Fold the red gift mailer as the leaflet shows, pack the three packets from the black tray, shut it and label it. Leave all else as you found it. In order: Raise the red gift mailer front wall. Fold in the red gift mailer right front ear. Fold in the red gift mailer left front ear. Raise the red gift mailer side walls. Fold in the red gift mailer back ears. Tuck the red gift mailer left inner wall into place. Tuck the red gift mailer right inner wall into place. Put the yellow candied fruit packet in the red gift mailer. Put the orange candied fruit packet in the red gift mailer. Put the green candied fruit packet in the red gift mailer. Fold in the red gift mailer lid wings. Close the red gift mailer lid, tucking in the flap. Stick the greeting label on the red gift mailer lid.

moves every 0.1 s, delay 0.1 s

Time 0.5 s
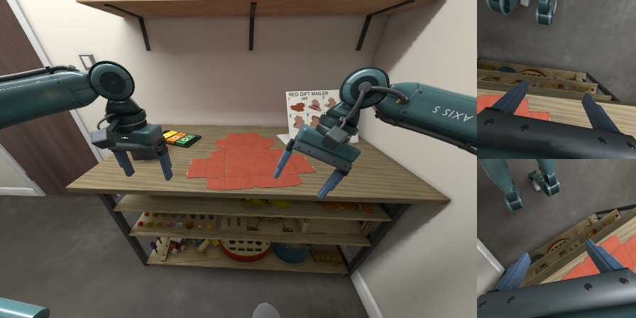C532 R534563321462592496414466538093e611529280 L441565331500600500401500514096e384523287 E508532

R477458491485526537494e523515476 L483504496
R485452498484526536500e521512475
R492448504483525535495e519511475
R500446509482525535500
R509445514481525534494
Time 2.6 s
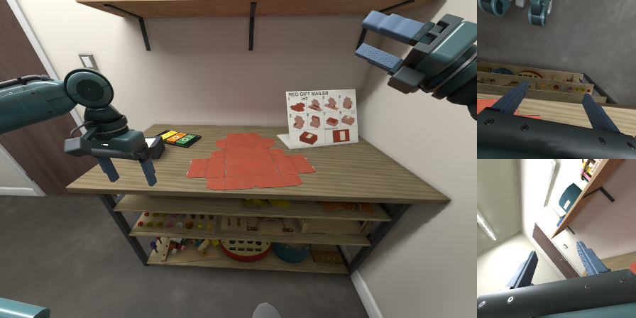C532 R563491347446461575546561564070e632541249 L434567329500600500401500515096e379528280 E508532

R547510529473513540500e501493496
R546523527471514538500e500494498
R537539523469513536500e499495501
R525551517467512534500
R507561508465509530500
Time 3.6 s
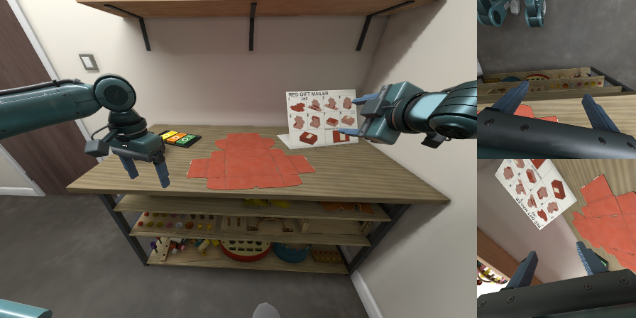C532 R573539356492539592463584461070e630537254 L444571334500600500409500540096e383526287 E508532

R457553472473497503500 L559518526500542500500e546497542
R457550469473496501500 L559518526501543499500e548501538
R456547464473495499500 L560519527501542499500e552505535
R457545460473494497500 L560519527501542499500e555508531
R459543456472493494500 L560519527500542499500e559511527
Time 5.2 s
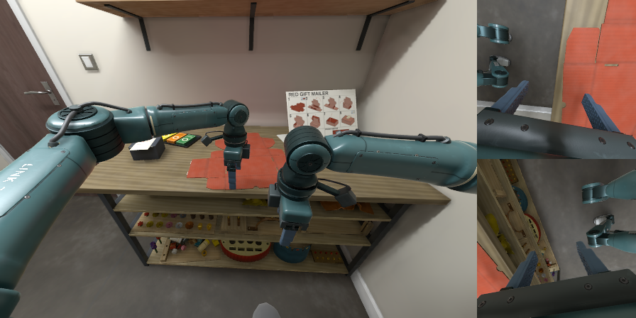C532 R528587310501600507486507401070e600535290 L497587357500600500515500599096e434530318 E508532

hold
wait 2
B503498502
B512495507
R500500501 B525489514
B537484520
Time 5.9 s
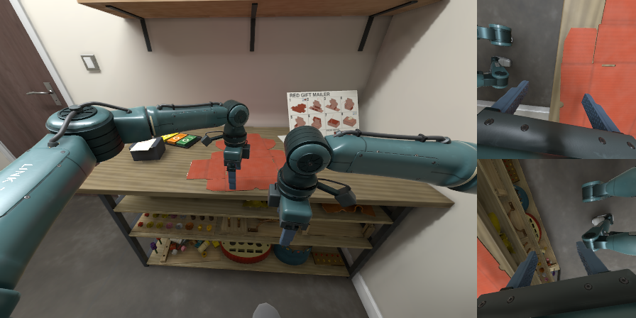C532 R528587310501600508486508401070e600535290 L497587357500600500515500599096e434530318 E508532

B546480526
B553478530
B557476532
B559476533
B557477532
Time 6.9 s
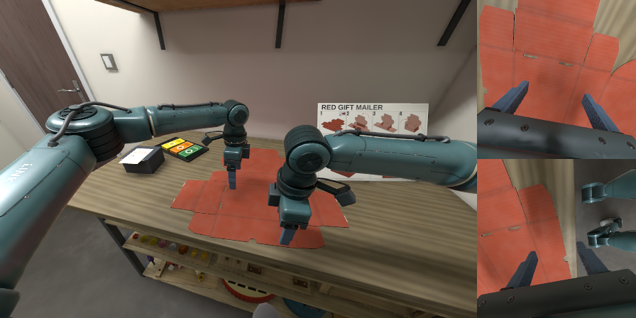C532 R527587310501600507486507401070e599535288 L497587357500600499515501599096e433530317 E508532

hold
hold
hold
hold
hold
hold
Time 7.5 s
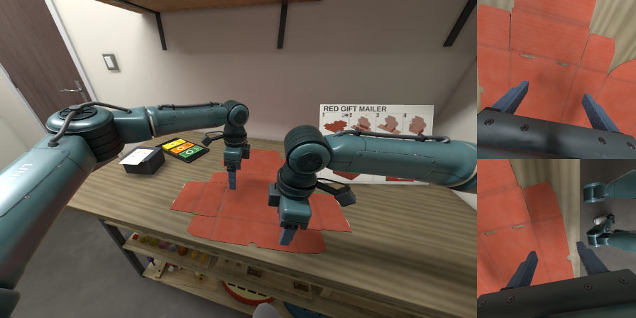C532 R527587310501600507486507401070e600535290 L497587357500600500515500599096e434530318 E508532

E504509
E510527
E516541
E515538
hold
hold
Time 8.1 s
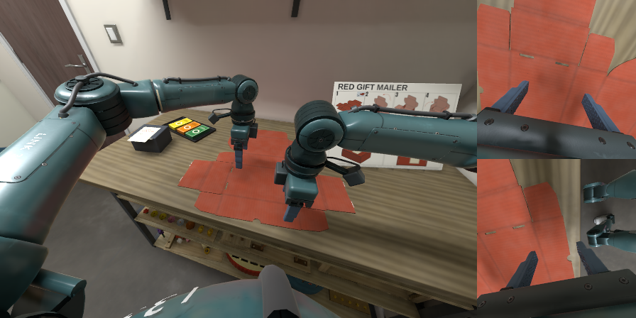C540 R532584310501600507481507402070e603532286 L504585358500600500520500598096e438527322 E511540

hold
hold
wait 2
R498502501 L501502500
R486509504 L506509502
R472517507 L511517505
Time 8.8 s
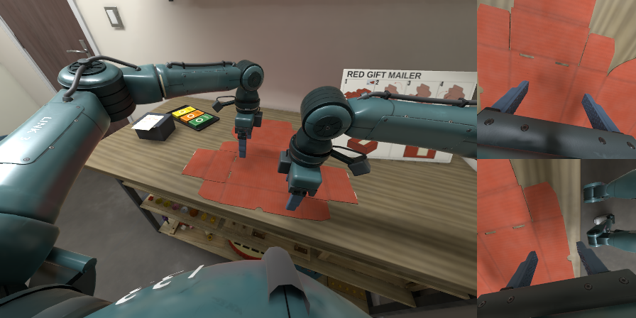C542 R533584310502600507479508402070e603531285 L506584358500600500521500598096e440526323 E512542

R466522508 L513521506
R465522509 L513520506
R465521509 L513520506
R468520508 L512520506
R480516505500500501500 L508518504
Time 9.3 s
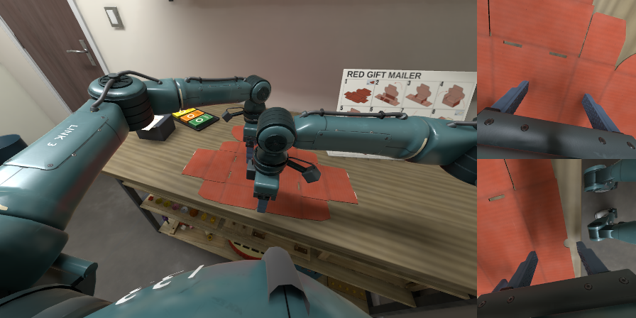C542 R516594314502600507479507402070e588537294 L513594361500600499521501598096e448532324 E512542

R493512503 L503514501
R500510502 L500513500
R501509501500500500500 L500512500
L499510500
R500503501
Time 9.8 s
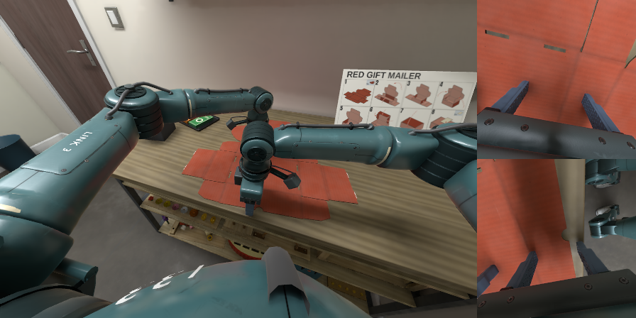C542 R511601316501600507479507402070e583541297 L515601363500600500521500598096e451537325 E512542

hold
hold
R501502503 L499514500
R501500505 L499517500e500505500
R502500507 Le500504500
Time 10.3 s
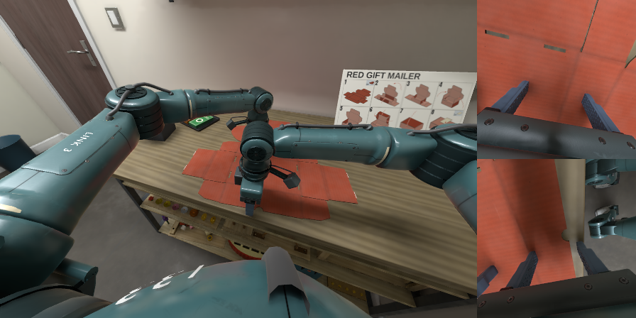C542 R511601317502600506479507402070e583541297 L515601363500600500521500598096e451537325 E512542

R502500508
R501501508
R501501507
hold
hold
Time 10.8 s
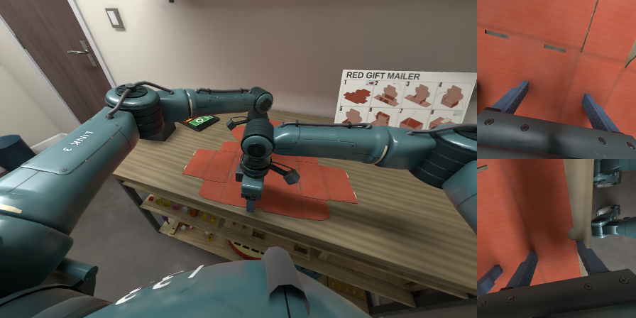C542 R511601319502600506479507402070e583541297 L515601363500600500521500598096e451536325 E512542

hold
R501497505
R501494506
R501491506e500491500 Le499506500
R501489506
R501487507
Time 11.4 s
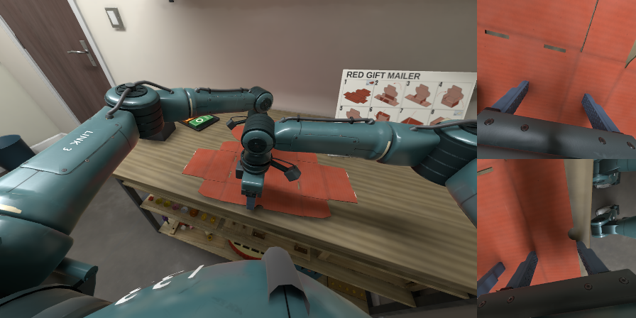C542 R511598320502600506479506402070e583539297 L515600363500600500521500598096e451536325 E512542

R502485509
R502484511
R504486509
R513498495504500499500
R524510481506500499500
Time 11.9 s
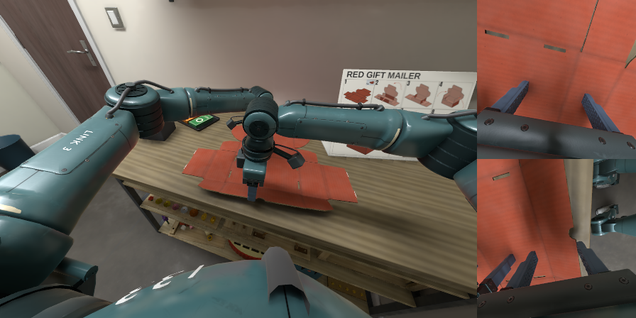C542 R513591322502600507479507403070e583536297 L515600363500600500521500598095e451536325 E512542

R534515478507500499500
R541514485506500499500
R545512490505500498500e540501476
R543509494504501499500e537499474
R527505497503500499500
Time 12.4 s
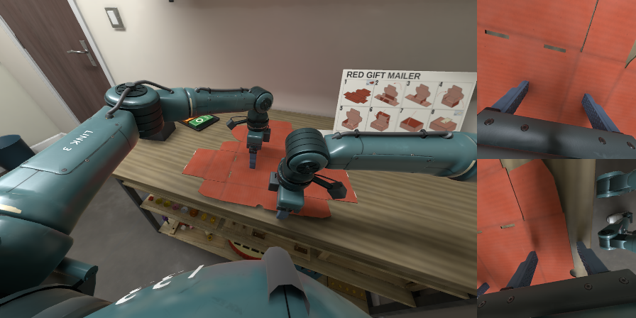C542 R535598312504598520479520404070e605537284 L515601363500600500521500598095e451536325 E512542

hold
hold
hold
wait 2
R500502502
hold
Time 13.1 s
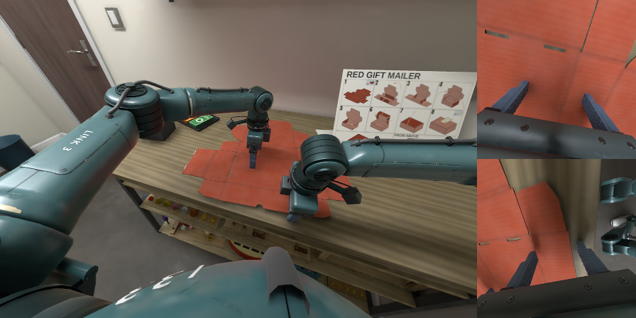C542 R537598311504598521480521404070e607537283 L515600363500600500521500598095e451536325 E512542

hold
hold
R502501507
R503501512
R502501510
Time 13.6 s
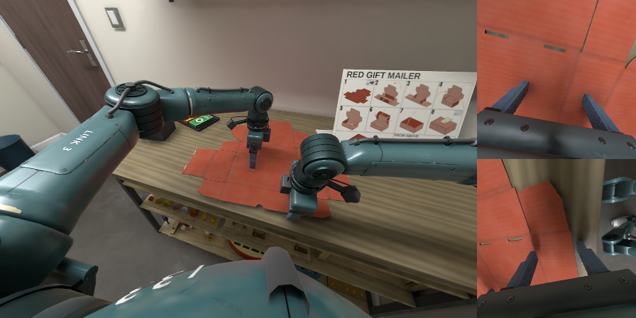C542 R538599313505598521480521404070e607537283 L515600363500600500521500598095e451536325 E512542

R501500505
R501496505 L499517498500500500500
R501493506
R501489508499500501500
R502485511497500501500
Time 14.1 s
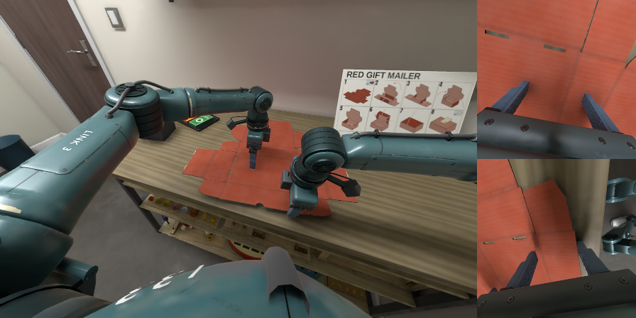C542 R538597314504598519480520404070e607537283 L515600363500600500521500598095e451536325 E512542

R503481516496501501500
R503479521495501501500
R504481526495500502500
R504485529495500502500
R505489532
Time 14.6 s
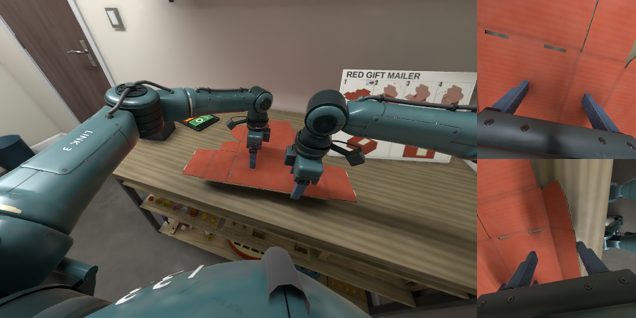C542 R540586323502600507480507402070e605533284 L515600364500600500521500598095e451536325 E512542

R505494534
R505501535e490498507
R506507536501501500500e490500507
R506514534
R505518530
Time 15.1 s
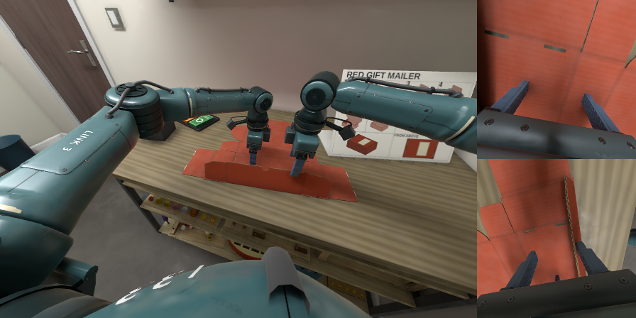C542 R543586338502600506479506402070e601532287 L515601363500600500521500598095e451536325 E512542

R503514519
R500506506
R497494491
R495485478
R493485468
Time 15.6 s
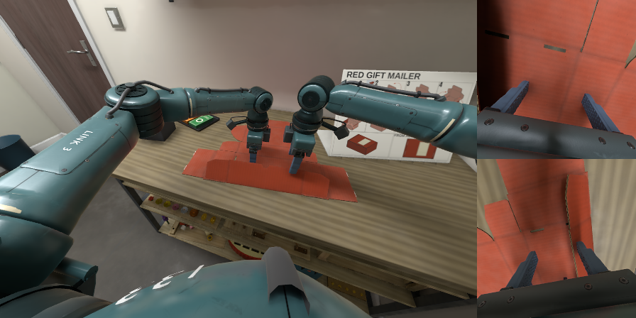C542 R543587341502600506479506402070e599534289 L515601363500600500521500598095e451536325 E512542

R493488465
R495491464e512492490
R499494464500500500491e514492488
R512496465501500500500
R524496466502500499487
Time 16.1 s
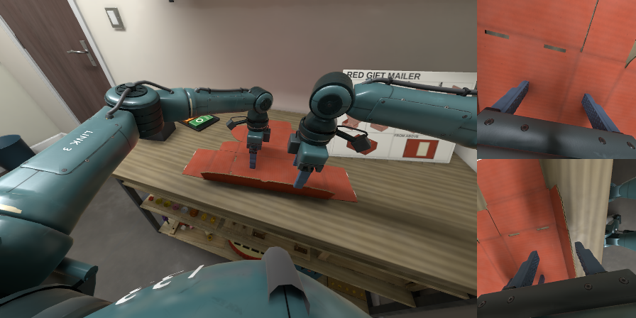C542 R543581320501600508479509403061e608530281 L515601363500600500521500598095e451536325 E512542

R530497466502500499500
R530499466502500499492
R529506466502500499500
R525513469502500499500
R515511481
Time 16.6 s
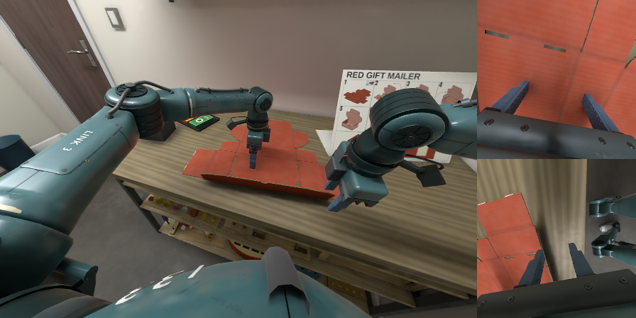C542 R556582303503599513479514403044e621531266 L515601363500600500521500598095e451536325 E512542

R506504494
hold
hold
R502521507
R504537515500499500506e501515502
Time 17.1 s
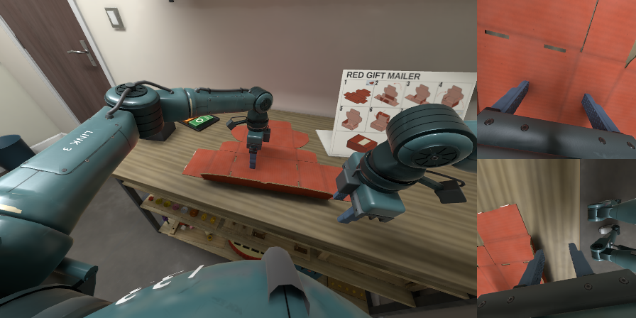C542 R559584300503599514479514403044e625533261 L515601363500600500521500598095e451536325 E512542

R507524523501499500500e499508503
R507500529503500500507e498500504
R501491530505500499500e495497509
R494493527506500499504e492496513
R486495523506500499500
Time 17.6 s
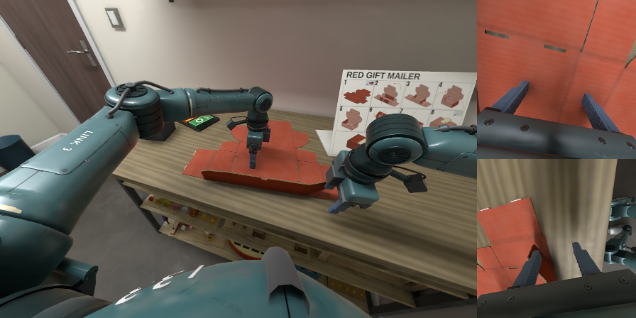C542 R561590312504598519480519404060e624536263 L515601363500600500521500598095e451536325 E512542

R482496519506500499500
R480498515506500499500
R479500512506500499491
R479501509505499499500
R480502507505499499478
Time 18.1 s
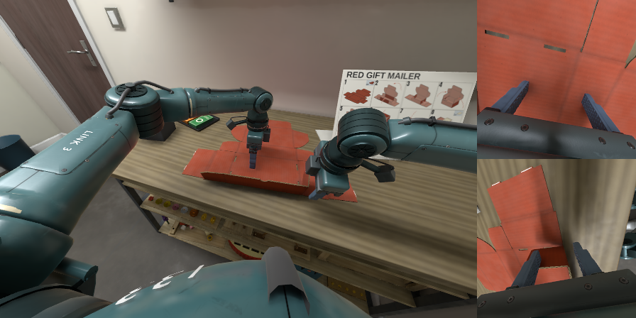C542 R551588320506595530481530407054e617535273 L515601363500600500521500598095e451536325 E512542

R481503504
R482504501501500500479
R486503500
R489503499499500500481
R492502499
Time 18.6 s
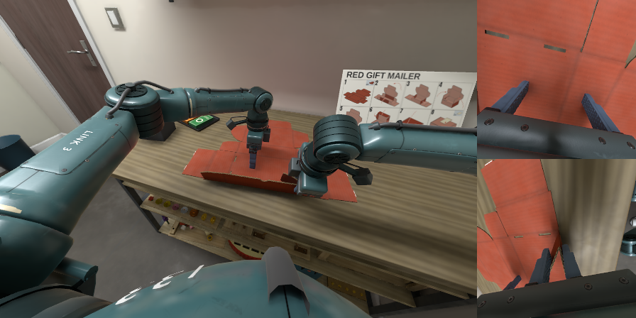C542 R542590321507594533481534408017e610535280 L515601363500600500521500598095e451536325 E512542

R494502500500500501500 L499515498
R496501501 L499502498
L498486496500500500486
L491471488
L481462480500499500479
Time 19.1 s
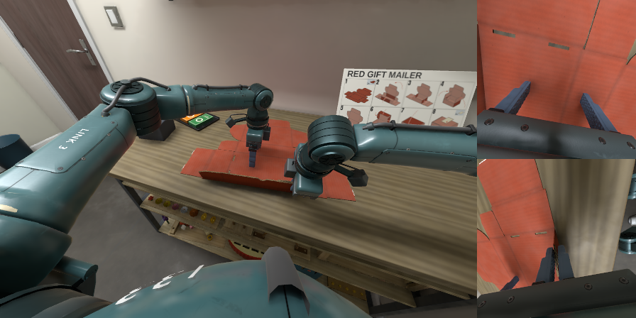C542 R540590320507594533481533408008e608535281 L514597361500600500521500598085e450534324 E512542

L472463472500499500500
L466465466500499500487e454476491
L459471459e449479487
L453479453500500500492e444486482
Re500496500 L450490449502500500500e440493477
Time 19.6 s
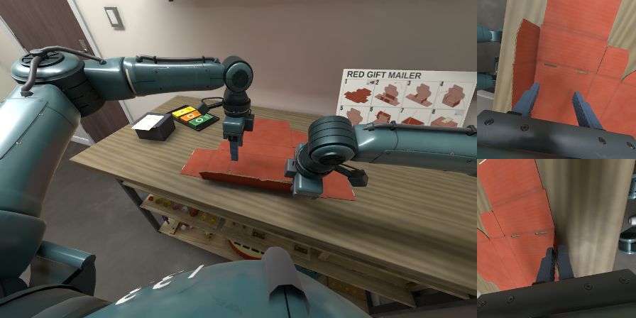C542 R540590320507594533481534408008e608535281 L494578341500600501520499598052e422522319 E512542

L450499448505500499492
L452511450508500499500
L457523456509500499500
L474535477505500499500
L492540500501500500506
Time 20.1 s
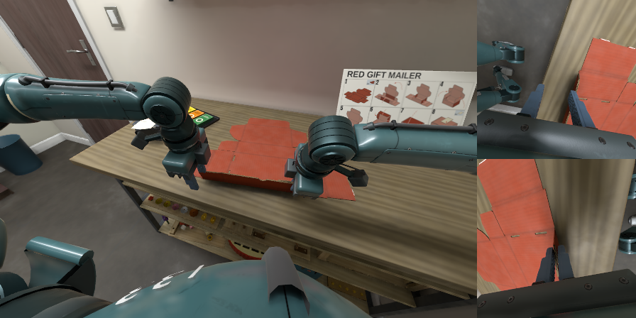C542 R540590320507594533481534408008e608534281 L472583319503599514520486597044e398524307 E512542

L501523518501500500500e503507504
L505501527503500500509
L510491526505500499500
L516492521506500499504
L521494515506500498500
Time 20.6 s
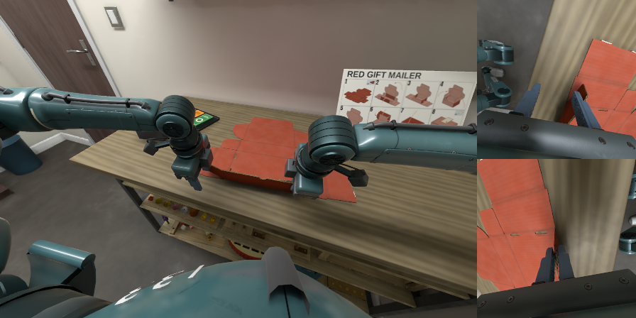C542 R540590320507594533481534408008e608534281 L475590329504598519520481596060e398528307 E512542

L524496510506500498500
L524498505506500499500
L524499502506500499491
L523500499505501499500
L521501497505501499482e519495509
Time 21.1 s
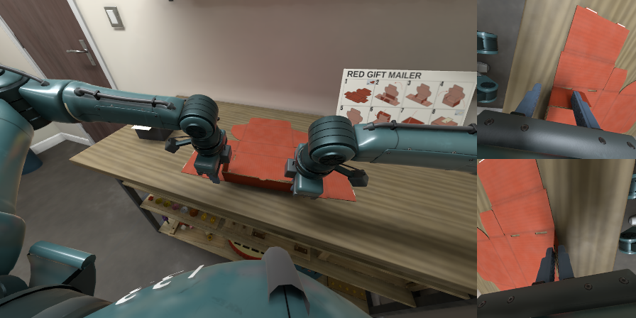C542 R540590320507594533481534408008e608534281 L488588333506595530519469593051e411526315 E512542

L519501496504500499500
L516501494501500499479
L513502493
L509502493500500500482
L505502494
